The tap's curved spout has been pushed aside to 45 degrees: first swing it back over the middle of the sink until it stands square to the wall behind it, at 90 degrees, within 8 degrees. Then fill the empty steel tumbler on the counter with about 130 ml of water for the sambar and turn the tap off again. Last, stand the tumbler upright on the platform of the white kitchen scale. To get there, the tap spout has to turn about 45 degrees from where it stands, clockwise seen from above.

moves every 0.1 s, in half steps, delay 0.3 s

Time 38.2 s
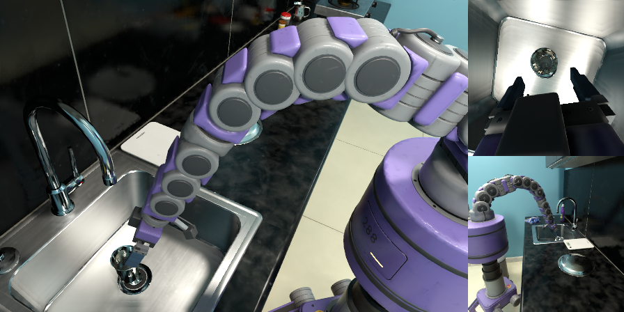C542 R456684363464593502504500600094e507572361

hold
hold
R494514502
R487530502
R483546500
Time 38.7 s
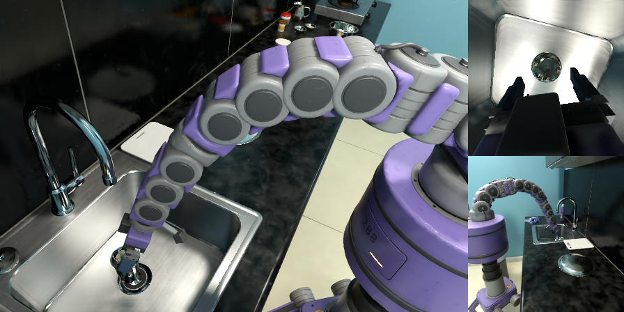C542 R454686362466594501503500600094e506575361

R480552499
R478554500
R479554502
R481544501
R486534500
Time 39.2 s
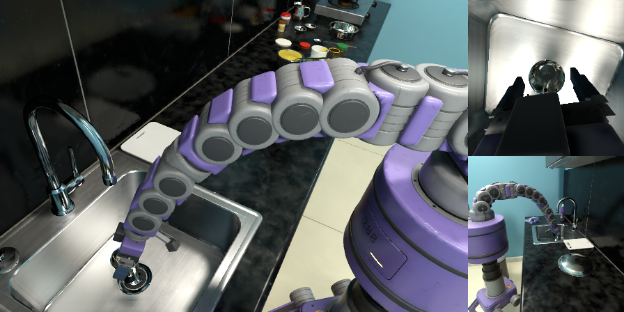C542 R448699363466594501503500600094e504590361

R494516499
hold
hold
R503498501500500500460
R503498501500500500460
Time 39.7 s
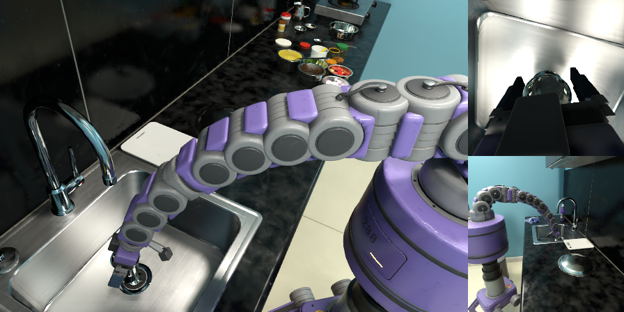C542 R445707363466594501503500600094e504600360

R502498499500500500460
R502496499500500500460
R502496499500500500460
R502496499500500500490
R502496499500500500490
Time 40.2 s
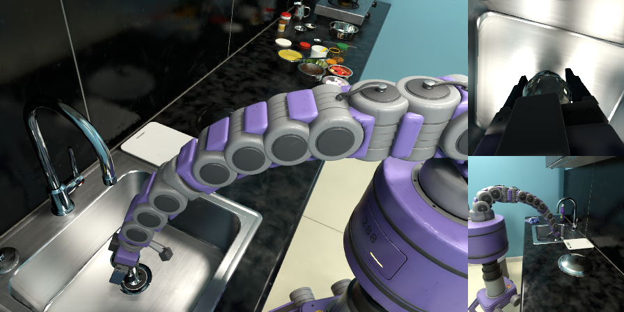C542 R445707363466594501503500600074e504600361

R502496499500500500490
hold
hold
hold
hold
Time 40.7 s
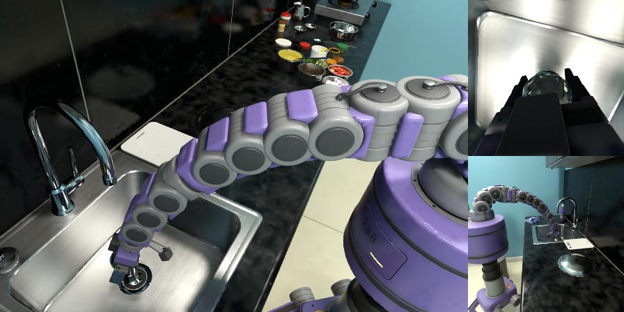C542 R445707363466594501504500600073e504600360

R507472500
R512444499
R523416499
R537400497
R547396497
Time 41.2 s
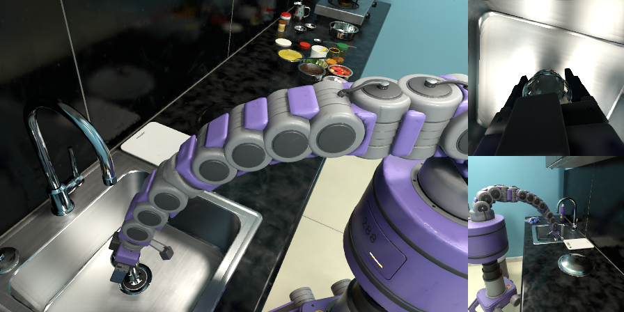C542 R446702363466594501503500600073e503594361

R554400497
R555400496
R558400497
R555400504500502500500
R551402514
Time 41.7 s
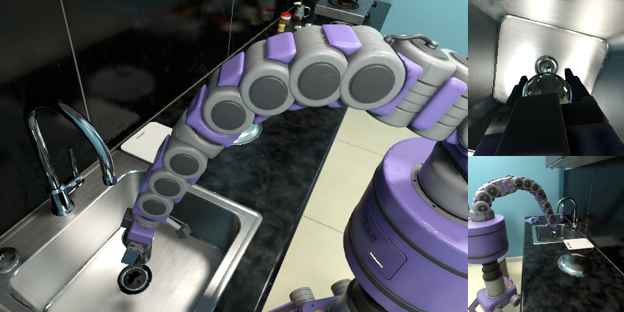C542 R459677362465594501503500600073e509564361

R541414542499506498500
R525428570499512498500
R504452592500514500500
R488474604502516499500
R480488610502518499500
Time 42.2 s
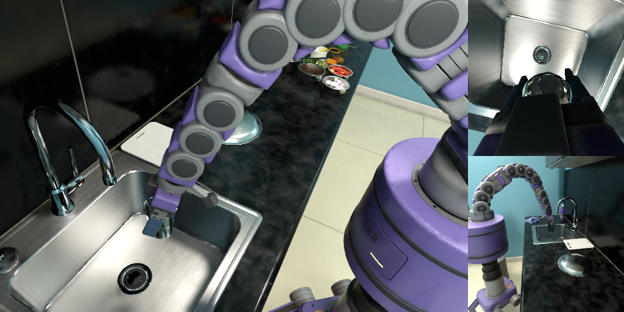C542 R470654371466594502508501600073e519541368

R480494610500518500500
R477492609501516502500
R481494607501516502500
R476490608501518502500
R478492607500518500500
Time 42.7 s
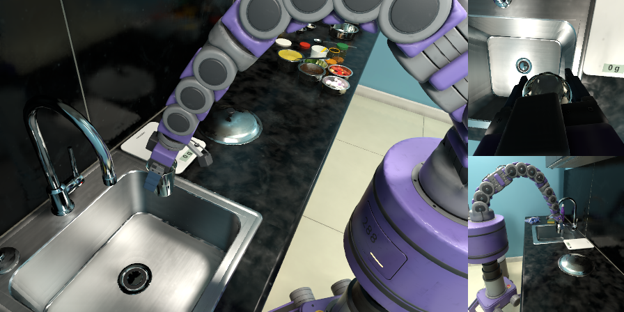C542 R465651400467594507523501597073e519542387

R478492607503516501500
R480494606503516501500
R480490606501516502500
R480494606501518502500
R480502598501516502500
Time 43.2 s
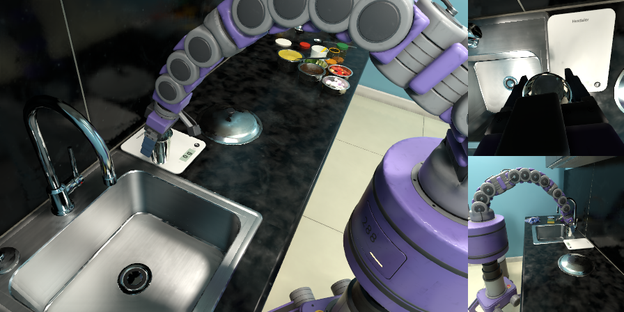C542 R459650429469594513538500593073e518549403

R484518581500512500500
R490530550501508502500
R498536518
R503520501
hold
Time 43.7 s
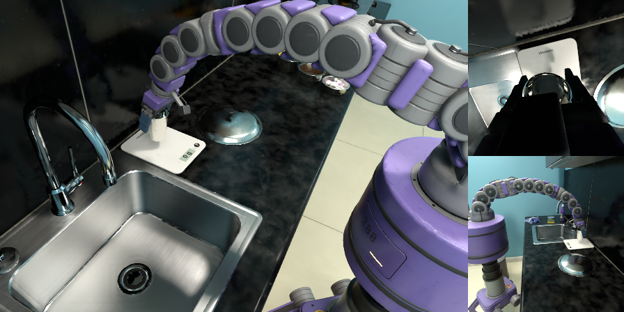C542 R454655453470594516549501587073e516564414

R503496498
hold
hold
hold
R502494496
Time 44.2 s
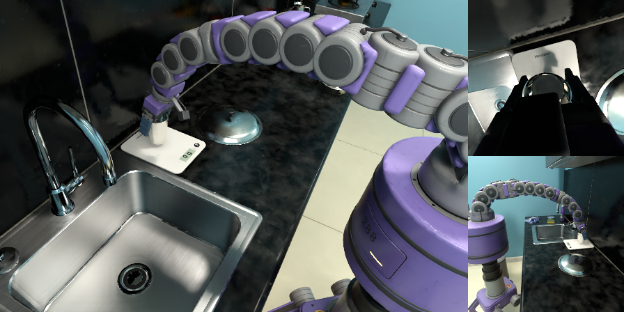C542 R454658453470594516549501587073e515567414

hold
hold
hold
R503498498
R503502498
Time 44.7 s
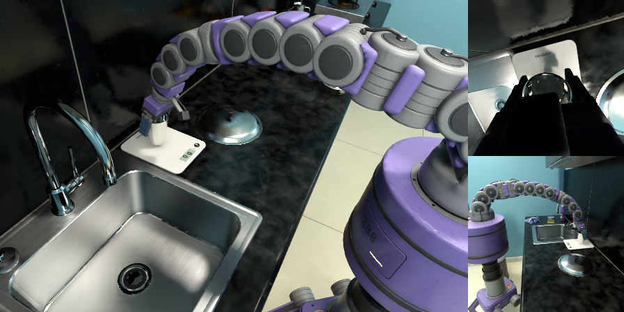C542 R454658453470594516549501587073e515566414

R503506498
R503506501
R503506501
R502504499
R503494498
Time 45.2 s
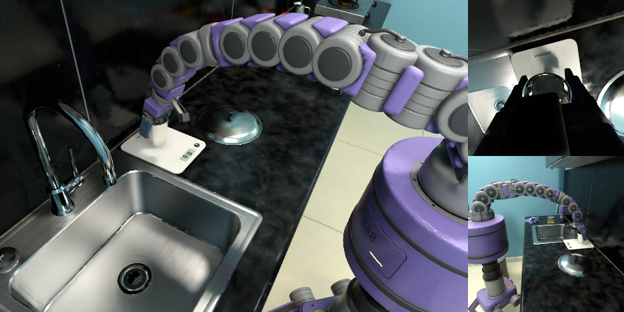C542 R454660453470594516549501587073e515568414

hold
hold
R502496499
hold
hold
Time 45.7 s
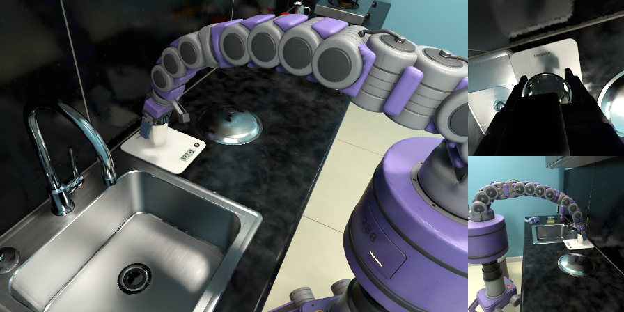C542 R454660453470594516549501587073e515568414

R502496499500500500521
hold
hold
hold
hold
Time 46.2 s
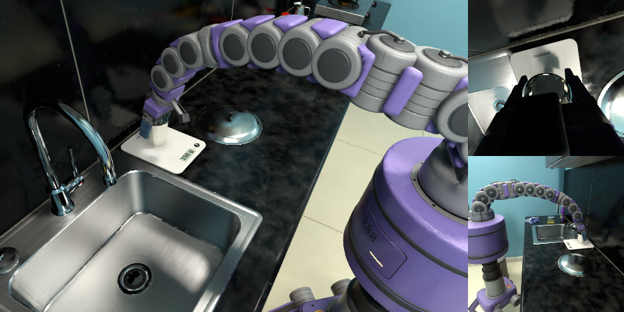C542 R454660453470594516549500587083e515569414

hold
R507484496
R513464491
R521438488
R528416484
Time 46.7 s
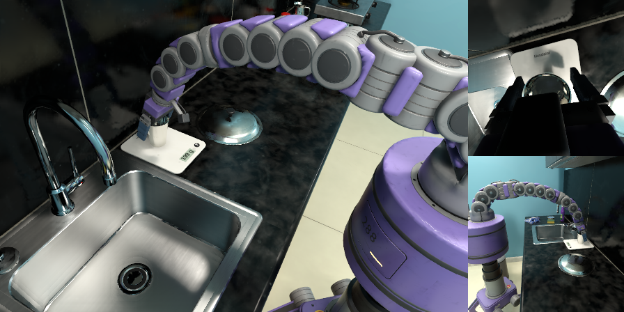C542 R454659452470594516549500587094e515567414

R539404479
R547404473
R548422475
R538442481
R524462489
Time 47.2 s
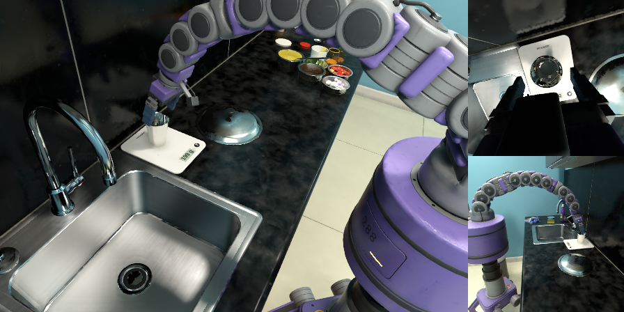C542 R462639448469594517549501587094e523544412

R513484494
hold
hold
hold
hold
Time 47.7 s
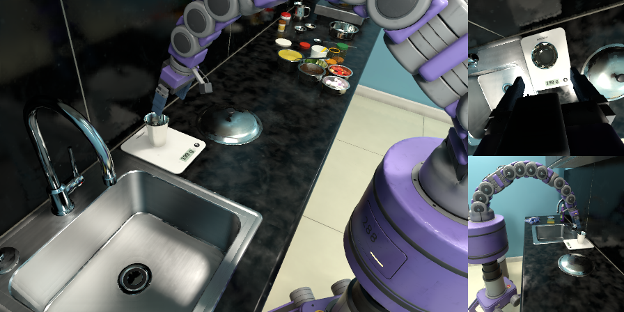C542 R468631445470594517549500587094e528534412

hold
hold
hold
hold
hold
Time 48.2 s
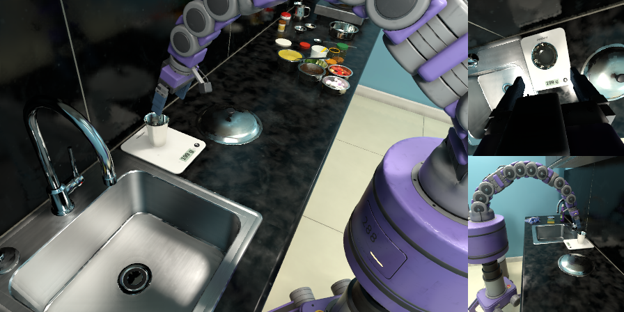C542 R468631445470594517549500587094e528535412

hold
hold
hold
hold
hold
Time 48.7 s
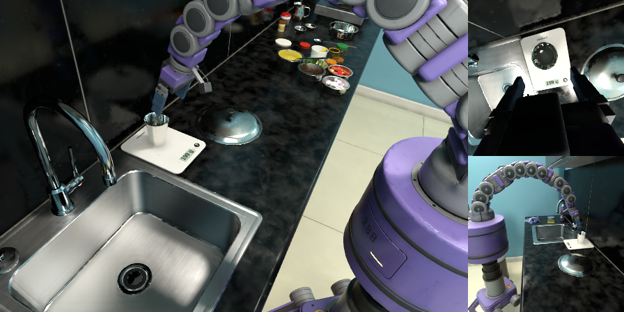C542 R467631445470594517549500587094e528534412

hold
hold
hold
hold
hold
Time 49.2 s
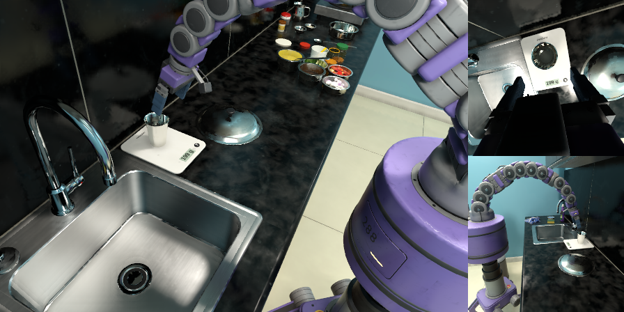C542 R468631445470594517549500587094e528534412

done
